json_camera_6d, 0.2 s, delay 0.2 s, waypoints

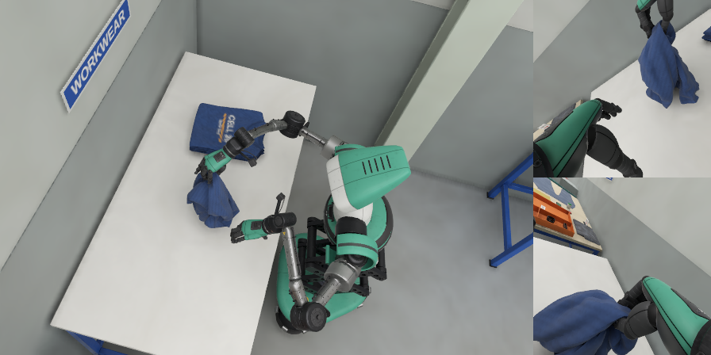R -221 9 1743, -34 62 71, -75 27 -60, 6, tips 15 31 125, 21 52 126, 1 51 126, -13 49 123, -28 89 109. L -63 216 1666, -12 52 85, 99 14 5, 96, tips 15 12 123, 21 -106 124, 4 -106 125, -13 -107 122, -28 -104 102. Base. Camera 2623, 12 -52 -85
{"right": {"position": [-0.221, 0.009, 1.743], "rotation": [0.559, 0.741, -0.372, -0.755, 0.269, -0.598], "gripper": 0.006, "thumb": [0.015, 0.031, 0.125], "index": [0.021, 0.052, 0.126], "middle": [0.001, 0.051, 0.126], "ring": [-0.013, 0.049, 0.123], "little": [-0.028, 0.089, 0.109]}, "left": {"position": [-0.063, 0.216, 1.666], "rotation": [0.089, -0.845, 0.527, 0.989, 0.139, 0.055], "gripper": 0.096, "thumb": [0.015, 0.012, 0.123], "index": [0.021, -0.106, 0.124], "middle": [0.004, -0.106, 0.125], "ring": [-0.013, -0.107, 0.122], "little": [-0.028, -0.104, 0.102]}, "base": [0.000, 0.000, 0.000]}

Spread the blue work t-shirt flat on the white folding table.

{"right": {"position": [-0.198, -0.038, 1.670], "rotation": [0.561, 0.737, -0.378, -0.720, 0.209, -0.661], "gripper": 0.000, "thumb": [0.018, 0.066, 0.110], "index": [0.019, 0.032, 0.117], "middle": [0.004, 0.040, 0.121], "ring": [-0.012, 0.047, 0.121], "little": [-0.028, 0.089, 0.110]}, "left": {"position": [-0.063, 0.216, 1.666], "rotation": [0.089, -0.845, 0.527, 0.989, 0.139, 0.056], "gripper": 0.096, "thumb": [0.015, 0.012, 0.123], "index": [0.021, -0.106, 0.124], "middle": [0.004, -0.106, 0.125], "ring": [-0.013, -0.107, 0.122], "little": [-0.028, -0.104, 0.102]}, "base": [0.000, 0.000, 0.000]}
